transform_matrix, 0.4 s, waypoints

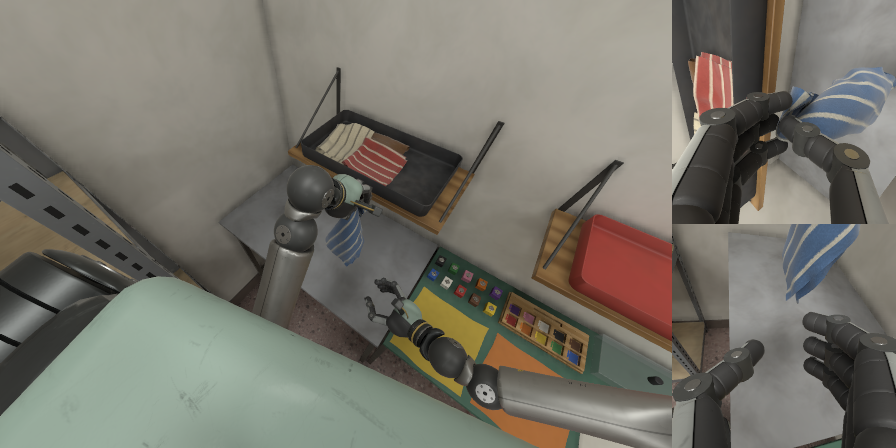R 388 15 226, 47 77 -43, 88 -40 25, 34, tips 0 -27 145, 23 25 147, 0 25 147, -23 25 147. L 511 134 450, 65 -16 -74, -73 14 -67, 0, tips 0 5 143, 23 -3 144, 0 -11 147, -23 -2 144. Base. Head 23 54. Camera 121 27 912, 53 23 -81, 39 -92 0
right matrix: -0.020 0.880 0.475 0.388 0.496 -0.404 0.769 0.015 0.868 0.251 -0.428 0.226; gripper: 0.034; thumb: 0.000 -0.027 0.145; index: 0.023 0.025 0.147; middle: 0.000 0.025 0.147; ring: -0.023 0.025 0.147
left matrix: -0.212 -0.728 0.652 0.511 -0.977 0.137 -0.164 0.134 0.030 -0.672 -0.740 0.450; gripper: 0.000; thumb: 0.000 0.005 0.143; index: 0.023 -0.003 0.144; middle: 0.000 -0.011 0.147; ring: -0.023 -0.002 0.144
base: 0.000 0.000 0.000
head: 0.397 0.950

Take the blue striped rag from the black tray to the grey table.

right middle: 0.000 0.026 0.147
left matrix: -0.234 -0.825 0.514 0.491 -0.972 0.211 -0.105 0.193 -0.022 -0.524 -0.851 0.368; thumb: 0.000 -0.002 0.139; middle: 0.000 -0.002 0.144; ring: -0.023 -0.002 0.145
head: 0.395 0.948
